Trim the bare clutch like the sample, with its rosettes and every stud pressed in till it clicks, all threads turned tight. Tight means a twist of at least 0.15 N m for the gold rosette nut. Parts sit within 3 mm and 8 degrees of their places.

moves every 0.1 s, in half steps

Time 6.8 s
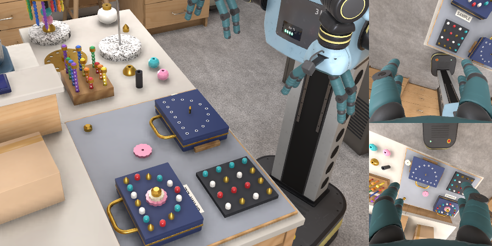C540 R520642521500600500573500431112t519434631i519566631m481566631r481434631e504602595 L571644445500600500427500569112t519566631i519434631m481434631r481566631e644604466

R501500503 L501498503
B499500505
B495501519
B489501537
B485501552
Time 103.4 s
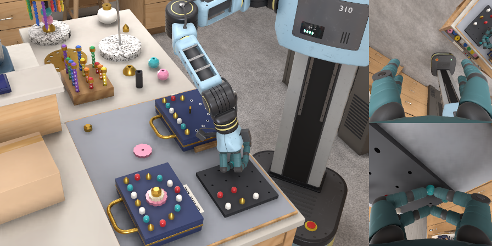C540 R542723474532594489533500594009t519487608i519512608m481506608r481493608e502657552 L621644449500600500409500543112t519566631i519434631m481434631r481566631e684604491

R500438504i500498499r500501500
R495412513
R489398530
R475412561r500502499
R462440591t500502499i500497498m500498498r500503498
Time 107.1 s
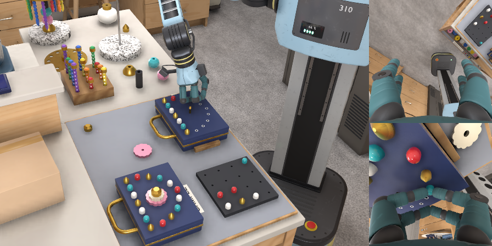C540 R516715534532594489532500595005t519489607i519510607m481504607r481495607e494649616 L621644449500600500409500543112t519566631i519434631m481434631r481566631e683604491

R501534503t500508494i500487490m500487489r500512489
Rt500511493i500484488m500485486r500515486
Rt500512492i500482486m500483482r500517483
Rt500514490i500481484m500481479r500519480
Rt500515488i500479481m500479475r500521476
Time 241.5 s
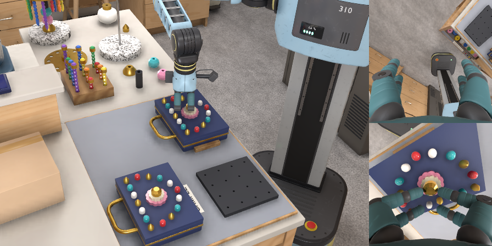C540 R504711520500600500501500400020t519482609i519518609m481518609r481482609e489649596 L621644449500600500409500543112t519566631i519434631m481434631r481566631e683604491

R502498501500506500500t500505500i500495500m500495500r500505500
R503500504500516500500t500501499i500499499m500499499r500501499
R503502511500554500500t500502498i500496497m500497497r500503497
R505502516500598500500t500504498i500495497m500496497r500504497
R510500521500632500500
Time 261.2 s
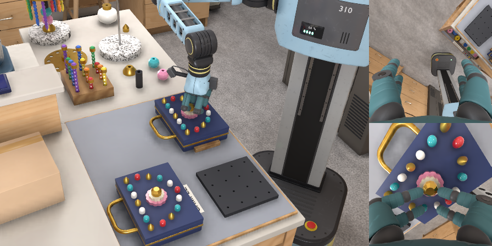C540 R514711519500600500523500597021t519482609i519519609m481518609r481482609e489651592 L621644449500600500409500543112t519566631i519434631m481434631r481566631e683604491

R501498525500354500500e500494522
R494500524500354500500e501492523
R489498521500354500500
R485500519500354500500
R483498516500352500500
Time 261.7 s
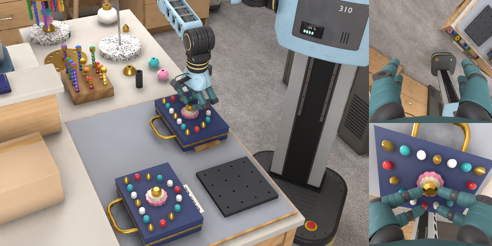C540 R512711524500600500427500569021t519482609i519519609m481518609r481482609e489650597 L621644449500600500409500543112t519566631i519434631m481434631r481566631e683604491

R480500512500352500500
R478498507500354500500
R479500502500354500500
R479498496500354500500
R480498492499354502500
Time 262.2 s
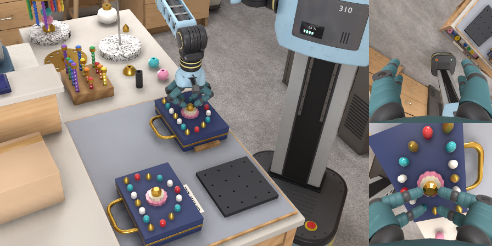C540 R508711525500600500404500471021t519482609i519519609m481518609r481482609e490650600 L621644449500600500409500543112t519566631i519434631m481434631r481566631e683604491

R483498489499360502500e497496489
R488500492500400500500e498494490
R496500495500444500500
hold
hold
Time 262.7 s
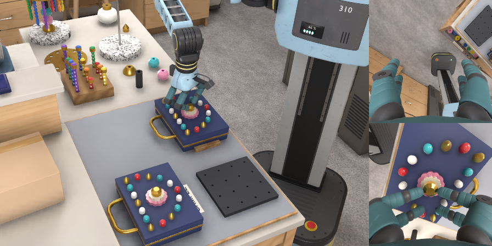C540 R505712523501600500441500419021t519482609i519519609m481518609r481482609e490649598 L621644449500600500410500543112t519566631i519434631m481434631r481566631e683603491

hold
hold
R502498501500502500500t500505500i500495500m500495500r500505500
hold
R502498501500504500500t500503500i500497500m500495500
Rt500498500i500501500m500495500r500505500
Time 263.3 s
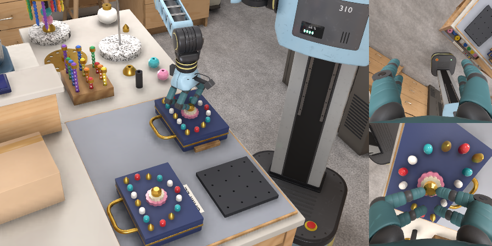C540 R505711523501600500441500419015t519485609i519516610m481513609r481486609e490649598 L621644449500600500409500543112t519566631i519434631m481434631r481566631e683603491

R501500503500504500500m500495500
Rm500495500r500505500
R501498503499504502500m500495500r500505500
R502498501499504502500m500495500r500505500
R502498501500506500500r500505500
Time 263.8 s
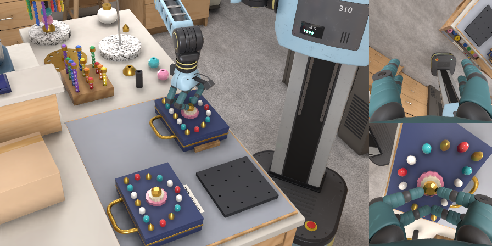C540 R505711523500600499439500421019t519482609i519517609m481507609r481493609e490649598 L621644449500600500409500543112t519566631i519434631m481434631r481566631e683603491

R503500504500516500500t500504498i500494497m500497497r500503497
R507500508500554500500m500496496r500504496
R514500512500598500500m500497497r500503497
R521498511500630500500m500497498
R525500508500646500500t500503499i500496498m500496498r500503498
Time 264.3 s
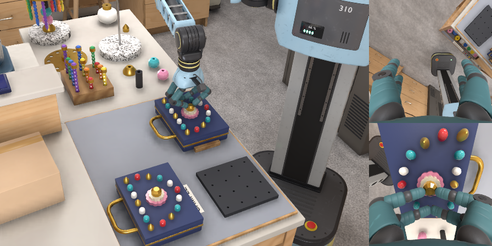C540 R507711525500600499406500465014t519484608i519515608m481506608r481494608e490650599 L621644449500600500409500543112t519566631i519434631m481434631r481566631e683603491

R525500504500650500500i500495497m500495497r500504497
R525500499500652500500t500504498i500494497m500495496r500505497
R523500494500652500500i500493496m500494496r500505496e497498485
R522500489500652500500t500505498r500506496e497496476
R519500485500650500500t500505497i500492495m500493495r500507495
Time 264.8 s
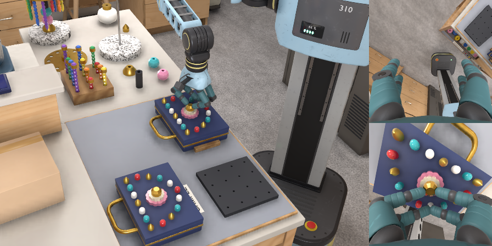C540 R512711524499600500418500557014t519485608i519515609m481505608r481494608e489650598 L621644449500600500409500543112t519566631i519434631m481434631r481566631e683603491

R516500481500650500500
R511500479500652500500t500506496i500490494m500492494r500508494
R506500476497652501500
R500500478499652502500
R496500478497648501500t500507496i500489493m500491493r500509493e499498477
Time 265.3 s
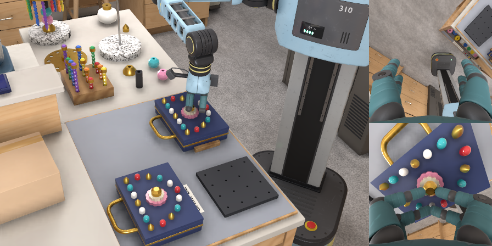C540 R514711520499600500512500599014t519485608i519515609m481505608r481494608e489651592 L621644449500600500410500543112t519566631i519434631m481434631r481566631e683604491

R492500480498630499500t500508495i500488492m500490492
R491500486498610499500r500510492
R491500491500590500500t500508494i500487491m500489491
R490500493500578500500t500509494i500486490r500511491
R492500494500568500500
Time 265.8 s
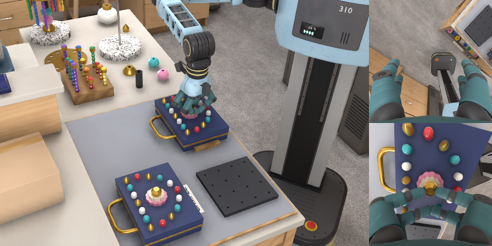C540 R512711517499600501582500557014t519485608i519515609m481505608r481495608e489650589 L621644449500600500409500543112t519566631i519434631m481434631r481566631e683604491

R491500495500560500500t500509493i500485489m500488490r500512490
R493500496499550502500
R494500499499540502500t500510493i500484488m500487489r500513489
R496500498497526501500
Rt500511492i500483487m500486488r500514488
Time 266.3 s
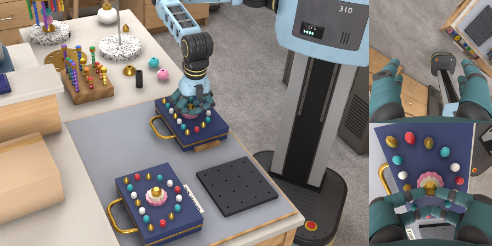C540 R510711516499600500595501530014t519485608i519515609m481505608r481495608e489651589 L621644449500600500409500543112t519566631i519434631m481434631r481566631e683604491

hold
Rt500512491i500482485m500485486r500514486
hold
Ri500481484m500485485r500515485
R499500502500508500500
R497500501500522500500t500513490i500480483m500484484r500516485
R496500500500534500500
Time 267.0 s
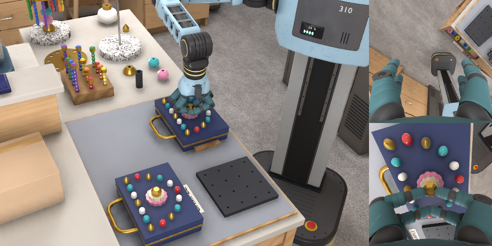C540 R510711516499600500597501525014t519485608i519515609m481504608r481495607e489651589 L621644449500600500409500543112t519566631i519434631m481434631r481566631e683604491

R493500501500542500500t500513489i500480482m500483483r500517484
R493500501500546500500
R493500501500546500500t500514489i500479481m500482482r500517483
R493500501500546500500t500514488i500479480m500482481r500518482
R492500503500546500500
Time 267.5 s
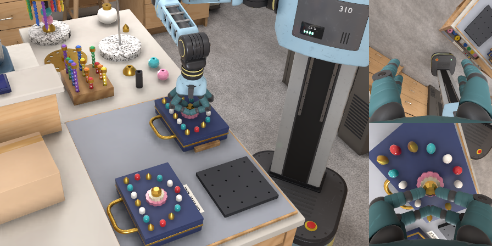C540 R509711516499600501600501491014t519485608i519515609m481504608r481495607e489651589 L621644449500600500409500543112t519566631i519434631m481434631r481566631e683604491

R492500503500546500500t500515488i500478479m500482480r500518481
R494500503500546500500e499494502
R494500503500546500500t500515487i500477478m500481479r500519480
R494500503499546502500
R494500503499540502500t500516486i500477476m500480478r500520478
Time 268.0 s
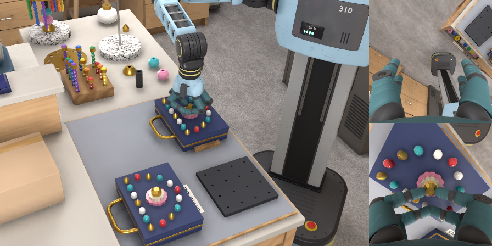C540 R507711516500600501592501460014t519485608i519515609m481504607r481495607e489650590 L621644449500600500409500543112t519566631i519434631m481434631r481566631e683604491

hold
Rt500517485i500476475m500480476r500520477
hold
Rt500517484i500475474m500479475r500521476
hold
Rt500514488i500479480m500482481r500517482
Rt500505497i500492495m500493495r500507495
Rt500499500i500501500m500501500r500499500
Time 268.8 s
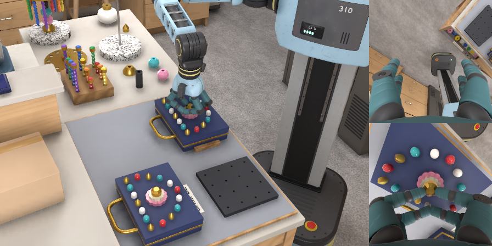C540 R507711516499600501589501454014t519485608i519515609m481505608r481495607e489651590 L621644449500600500409500543112t519566631i519434631m481434631r481566631e683604491

Rt500497500i500503500m500503500r500497500
Rt500494500i500506500m500505499r500495499
Rt500489502i500513502m500517500r500483500
Rt500493501m500517501r500484501
Ri500505500
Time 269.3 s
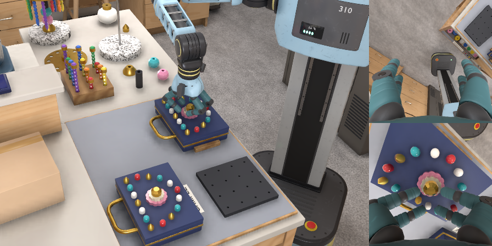C540 R506712516499600501588501453033t519476609i519525610m481519609r481481608e489651590 L621644449500600500410500543112t519566631i519434631m481434631r481566631e683604491

Rr500494501
Ri500499500
R502494501
R502476501
R501450503
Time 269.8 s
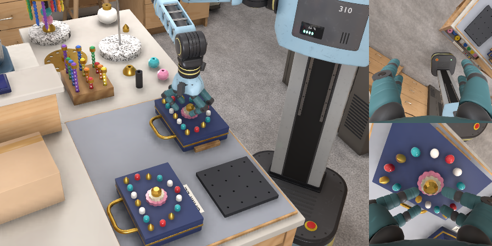C540 R507711516499600501588501453034t519475609i519525610m481525609r481475609e489650590 L621644449500600500409500543112t519566631i519434631m481434631r481566631e683604491

R495418504
R486394511
R468382519
R452384527
R441398532
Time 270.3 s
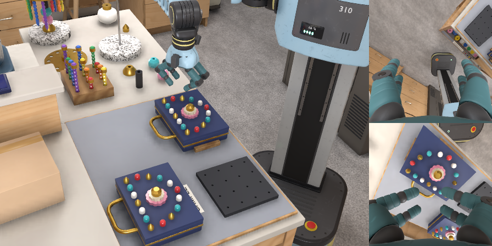C540 R501688519499600500588501453034t519475609i519525610m481525609r481475609e489646593 L621644449500600500409500543112t519566631i519434631m481434631r481566631e683604491

R438414533
R447434529
R459450524
R475468514
hold
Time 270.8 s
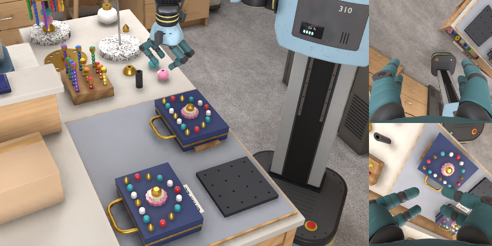C540 R491677524500600500588501453034t519475609i519525610m481525609r481475609e489644597 L621644449500600500409500543112t519566631i519434631m481434631r481566631e683604491

hold
hold
hold
hold
hold
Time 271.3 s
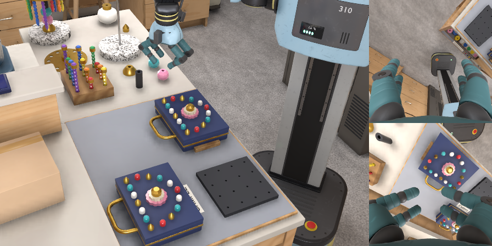C540 R491676524499600501588501453034t519475609i519525610m481525609r481475609e489644597 L621644449500600500409500543112t519566631i519434631m481434631r481566631e683604491

hold
hold
hold
hold
hold
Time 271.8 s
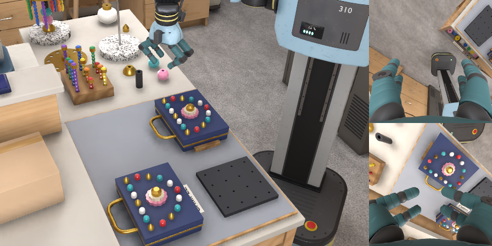C540 R491676524499600501588501453034t519475609i519525610m481525609r481475609e489644597 L621644449500600500409500543112t519566631i519434631m481434631r481566631e683604491

done
